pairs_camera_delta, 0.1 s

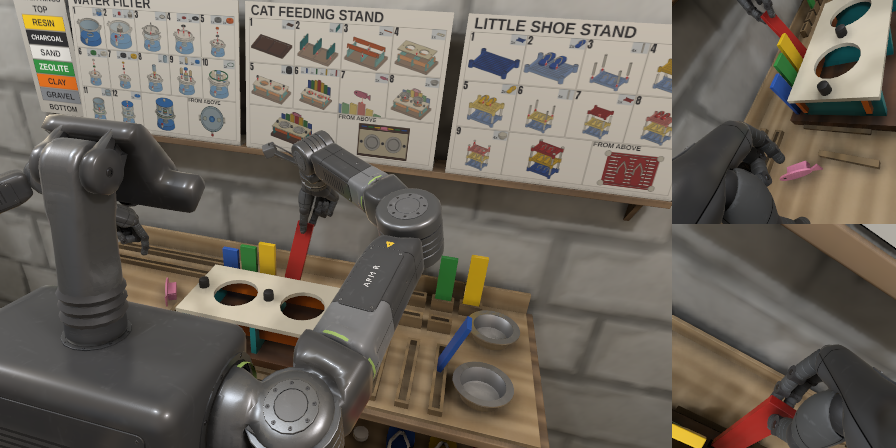R -69 4 1106, -23 91 36, 29 -29 91, 5, tips 15 34 124, 23 55 125, 6 55 125, -10 43 56, -22 41 51. L -454 65 1043, -3 88 47, -88 21 -44, 41, tips 15 -8 124, 14 -85 125, 6 -43 74, -10 -40 66, -21 -39 60. Base. Camera 1510, 3 -88 -47

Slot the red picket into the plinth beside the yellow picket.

R: position x=-4 y=+4 z=+2 rotation rx=-0.6 ry=-0.8 rz=+1.5 grip=-5 thumb thumb_x=+1 thumb_y=+15 thumb_z=-5 index index_x=-1 index_y=-6 index_z=-3 middle middle_x=+0 middle_y=-6 middle_z=-4 ring ring_x=+0 ring_y=+0 ring_z=+0 little little_x=+0 little_y=+0 little_z=+0 | L: position x=+0 y=+0 z=+0 rotation rx=+0.0 ry=-0.1 rz=+0.0 thumb thumb_x=+0 thumb_y=+0 thumb_z=+0 index index_x=+0 index_y=+0 index_z=+0 middle middle_x=+0 middle_y=+0 middle_z=+0 ring ring_x=+0 ring_y=+0 ring_z=+0 little little_x=+0 little_y=+0 little_z=+0 | base forward=+0 left=+0 turn_left=+0.0
